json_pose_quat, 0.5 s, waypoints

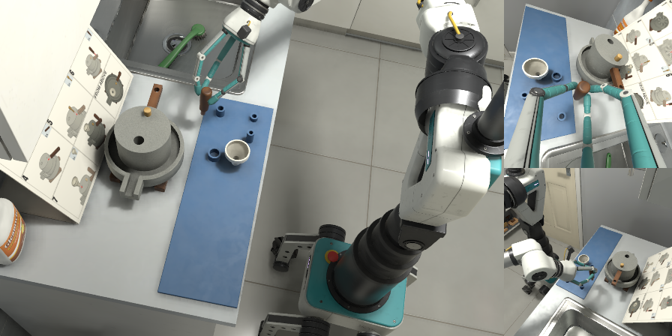R 545 -142 929, 33 65 -69, 89 -45 0, 19, tips 0 -31 203, 10 1 199, -8 3 199. Base. Camera 369 587 1932, 2 -49 -87, -97 -23 11
{"arm": {"position": [0.545, -0.142, 0.929], "rotation": [0.208, -0.783, -0.479, -0.336], "gripper": 0.019, "thumb": [0.000, -0.031, 0.203], "index": [0.010, 0.001, 0.199], "middle": [-0.008, 0.003, 0.199]}, "base": [0.000, 0.000, 0.000]}

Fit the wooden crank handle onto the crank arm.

{"arm": {"position": [0.591, -0.139, 0.981], "rotation": [0.178, -0.839, -0.385, -0.340], "gripper": 0.005, "thumb": [0.000, -0.012, 0.200], "index": [0.007, -0.010, 0.196], "middle": [-0.004, -0.011, 0.196]}}
